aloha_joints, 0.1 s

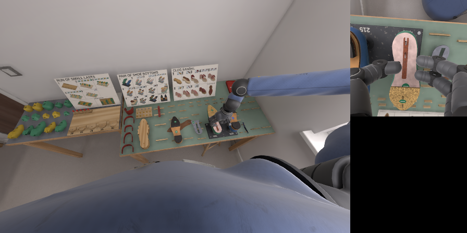R joints 82 59 -116 126 -64 -23 55, 500 -328 150, 1 0 -100, -14 99 0, 24, tips 0 -24 158, 15 22 160, -15 22 160. Torso joints 946. Base. Camera 122 -10 943, 49 0 -87, -1 -100 -1
[1.428, 1.024, -2.032, 2.200, -1.120, -0.408, 0.962, 0.16, 0.000, -0.024, 0.158, 0.015, 0.022, 0.160, -0.015, 0.022, 0.160, 0.946, 0.000, 0.000, 0.000]

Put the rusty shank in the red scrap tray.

[1.419, 1.031, -2.034, 2.192, -1.109, -0.414, 0.944, 0.16, 0.000, -0.024, 0.158, 0.015, 0.023, 0.160, -0.015, 0.023, 0.160, 0.946, 0.000, 0.000, 0.000]
